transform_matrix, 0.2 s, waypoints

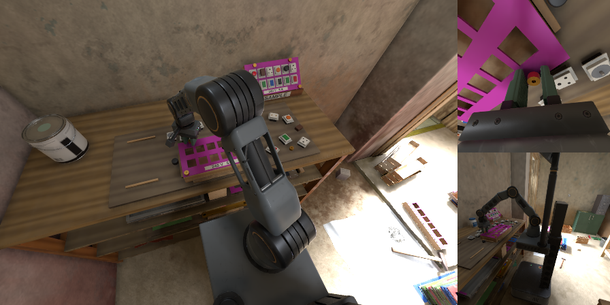R 520 159 80, 0 0 -100, 54 84 0, 24. Base. Camera 9 145 677, 55 -17 -82, -30 -96 0
matrix: -0.842 0.539 0.002 0.520 0.539 0.842 0.002 0.159 -0.001 0.003 -1.000 0.080; gripper: 0.024
base: 0.000 0.000 0.000

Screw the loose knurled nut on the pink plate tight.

matrix: -0.865 0.502 0.003 0.520 0.502 0.865 0.003 0.160 -0.001 0.004 -1.000 0.079; gripper: 0.000
